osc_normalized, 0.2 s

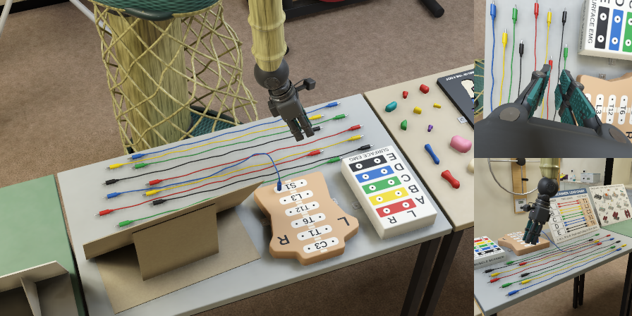R 596 -293 115, 30 22 -93, 62 -79 1, 20. Camera 1133 -1498 1464, -35 57 -74, 86 50 -2

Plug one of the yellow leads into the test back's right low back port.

[-0.112, 0.205, -0.039, 0.235, -0.277, 0.073, 0.64]
